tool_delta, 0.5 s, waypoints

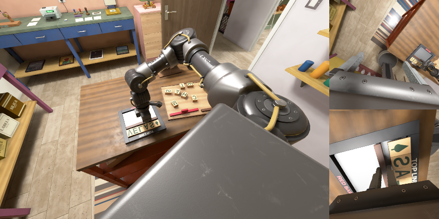R -113 603 386, 0 100 0, 39 0 -92, 16. L -549 175 166, 0 100 1, 73 0 69, 110. Base. Head -43 53. Camera 1490, -1 79 61, 100 1 0

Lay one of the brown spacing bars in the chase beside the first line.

R500500497500500500515 L500500500 B500500500
